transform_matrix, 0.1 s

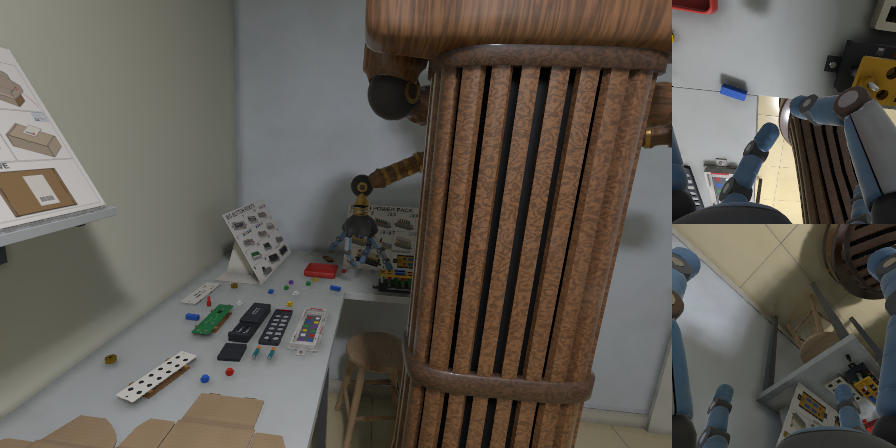R 428 -350 287, 0 0 -100, 0 100 0, 195, tips 0 -110 179, 109 0 179, 0 109 179, -109 0 179. L 437 304 116, 0 0 -100, 76 -65 0, 24, tips 0 22 177, 145 0 158, 0 -21 177, -144 0 159. Base. Camera -856 294 553, 97 7 -23, 9 -100 4
right matrix: -1.000 0.001 0.000 0.428 0.001 1.000 0.000 -0.350 0.000 0.000 -1.000 0.287; gripper: 0.195; thumb: 0.000 -0.110 0.179; index: 0.109 0.000 0.179; middle: 0.000 0.109 0.179; ring: -0.109 0.000 0.179
left matrix: 0.645 0.764 0.004 0.437 0.764 -0.645 -0.003 0.304 0.000 0.005 -1.000 0.116; gripper: 0.024; thumb: 0.000 0.022 0.177; index: 0.145 0.000 0.158; middle: 0.000 -0.021 0.177; ring: -0.144 0.000 0.159
base: 0.000 0.000 0.000

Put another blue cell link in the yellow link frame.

right matrix: -1.000 0.001 -0.001 0.429 0.001 1.000 -0.001 -0.350 0.001 -0.001 -1.000 0.287
left matrix: 0.446 0.895 0.004 0.426 0.895 -0.446 -0.002 0.349 0.000 0.004 -1.000 0.100; gripper: 0.011; thumb: 0.000 0.016 0.175; index: 0.138 0.000 0.165; middle: 0.000 -0.013 0.174; ring: -0.137 0.000 0.165
